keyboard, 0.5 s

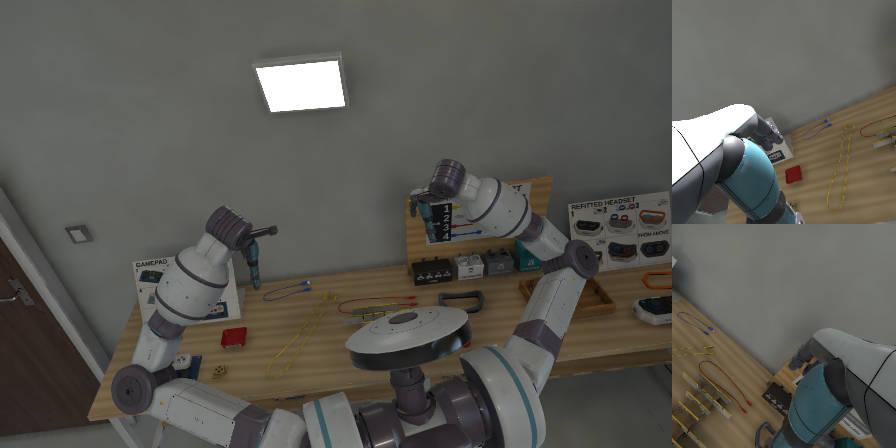R 177 854 1174, 0 100 0, -26 0 96, 85, tips 21 -14 152, 22 129 153, 8 54 93. L -331 802 973, 0 100 0, 26 0 -96, 119, tips 21 14 152, 30 -130 154, 6 -130 154. Base. Camera 2186, -7 57 82, 99 12 0

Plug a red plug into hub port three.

L> x33 index -7 0 -1 middle 3 76 -59
